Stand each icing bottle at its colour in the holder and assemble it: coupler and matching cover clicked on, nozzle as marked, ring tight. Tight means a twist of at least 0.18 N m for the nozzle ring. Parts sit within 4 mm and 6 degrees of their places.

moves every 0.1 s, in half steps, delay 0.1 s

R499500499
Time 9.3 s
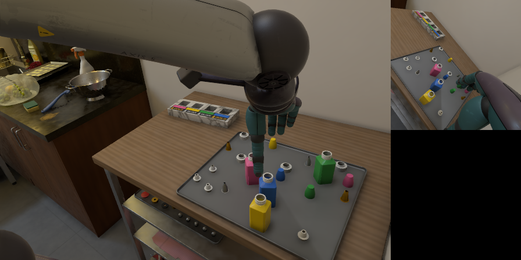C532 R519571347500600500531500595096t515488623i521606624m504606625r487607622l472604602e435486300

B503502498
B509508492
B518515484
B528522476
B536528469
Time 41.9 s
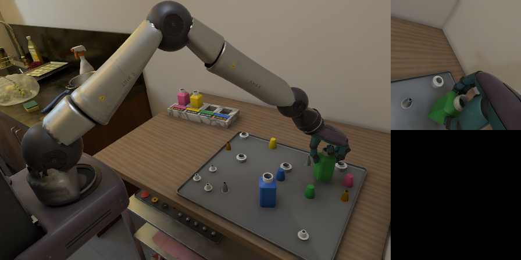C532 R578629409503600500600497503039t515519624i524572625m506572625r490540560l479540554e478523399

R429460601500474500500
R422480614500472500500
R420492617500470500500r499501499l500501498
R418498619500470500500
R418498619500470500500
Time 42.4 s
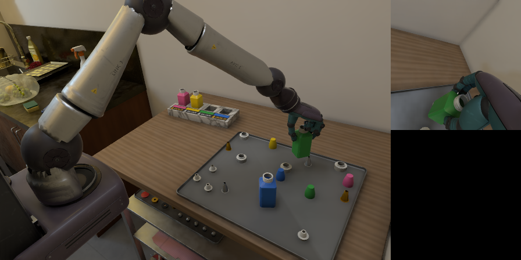C532 R564622431503600500598497521039t515519624i524572625m506572625r490541557l478541552e469516404

R418500619501470501500r500501499
R418500619501470501500
R418500619501470501500
R420500617500470500500
R418500619500470500500
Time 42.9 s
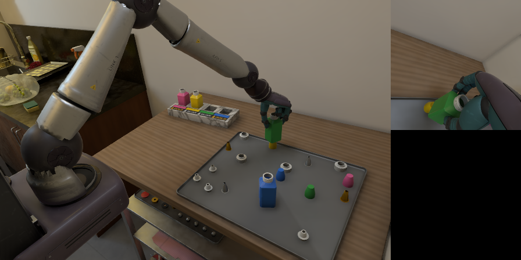C532 R548623455502600501591497541039t515519624i524572625m506572625r490542556l478542551e462515411

R420500617500470500500
R420500617500470500500
R420500617500470500500
R418500619501470499500
R420500617501470499500
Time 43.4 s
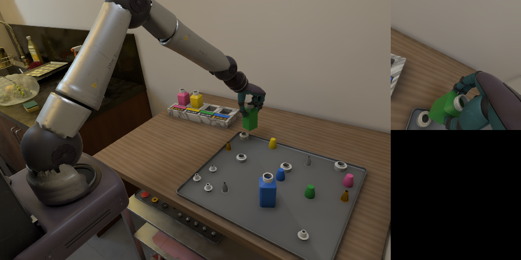C532 R533623479502600501581497559039t515519624i524572625m506572625r490542556l478542551e456516418

R420500617500470500500
R420498617501470501500
R420500617501470501500t500521495r500501500
R420500617501470501500
R420500617500470500500
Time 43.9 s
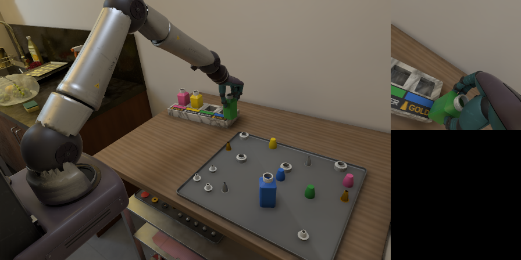C532 R516624503502600502567498575039t515519624i524572625m506572625r490543556l478542551e453521426

R422500614501472499500
R428498603501480499500
R439498586
R460498556
R479498527
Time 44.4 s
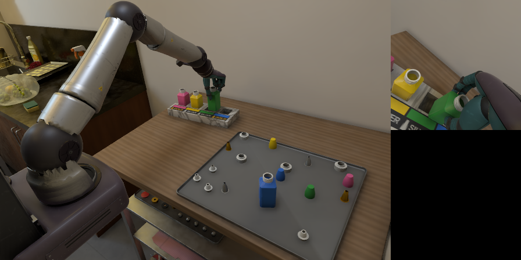C532 R502624525502600502555497584039t514519624i524572625m506572625r490543556l478542551e448529434

hold
hold
hold
R499498499
hold
